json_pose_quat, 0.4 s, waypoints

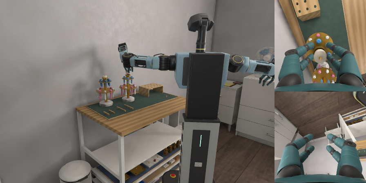R 401 -625 215, 37 18 -91, -45 90 0, 34, tips 18 -25 131, 19 25 131, -19 25 131, -19 -25 131. L 474 531 296, 13 -23 -96, -87 -50 0, 30, tips 19 23 131, 19 -23 131, -19 -25 132, -19 25 131. Base. Camera -1276 296 606, 96 9 -28, 9 -100 0
{"right": {"position": [0.401, -0.625, 0.215], "rotation": [0.206, -0.224, 0.951, 0.046], "gripper": 0.034, "thumb": [0.018, -0.025, 0.131], "index": [0.019, 0.025, 0.131], "middle": [-0.019, 0.025, 0.131], "ring": [-0.019, -0.025, 0.131]}, "left": {"position": [0.474, 0.531, 0.296], "rotation": [0.068, 0.858, -0.496, 0.115], "gripper": 0.030, "thumb": [0.019, 0.023, 0.131], "index": [0.019, -0.023, 0.131], "middle": [-0.019, -0.025, 0.132], "ring": [-0.019, 0.025, 0.131]}, "base": [0.000, 0.000, 0.000]}

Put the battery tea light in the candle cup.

{"right": {"position": [0.401, -0.626, 0.215], "gripper": 0.033}, "left": {"position": [0.476, 0.532, 0.295], "rotation": [0.062, 0.863, -0.488, 0.114], "gripper": 0.031, "thumb": [0.019, 0.023, 0.132], "index": [0.019, -0.024, 0.131], "middle": [-0.019, -0.015, 0.129], "ring": [-0.019, 0.016, 0.129]}, "base": [0.000, 0.000, -0.001]}
